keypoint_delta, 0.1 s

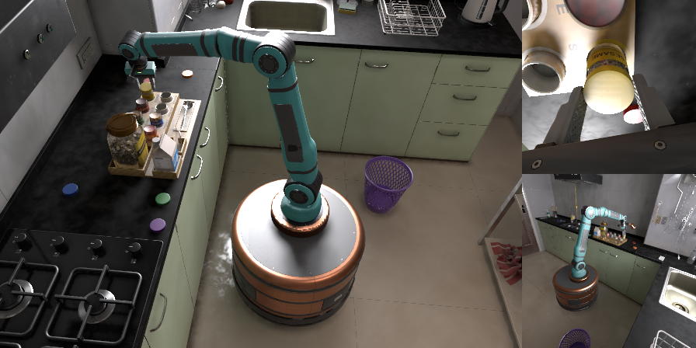R -457 1037 1453, -1 97 24, -100 0 -4, 49. Base. Camera 1953, 1 73 68, 100 -2 0

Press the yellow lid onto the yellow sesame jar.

R499504517490506469514506470 B500500500
